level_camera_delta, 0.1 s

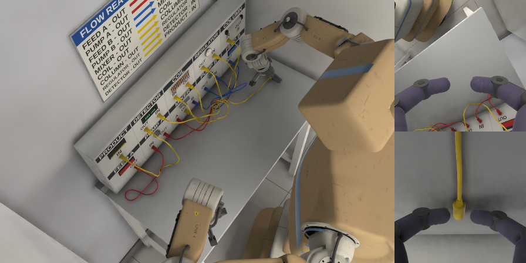R 189 1381 1045, 31 90 31, -71 1 70, 21, tips 0 -19 130, 0 19 131. L -76 1158 363, -5 99 13, -94 0 -33, 22, tips 0 20 130, 0 -19 131. Base. Camera 1390, -7 86 50, 100 9 0

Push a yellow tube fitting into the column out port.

R499509499500500501501i500501500 L500500500500500500501t500501500i500500500 B500500500
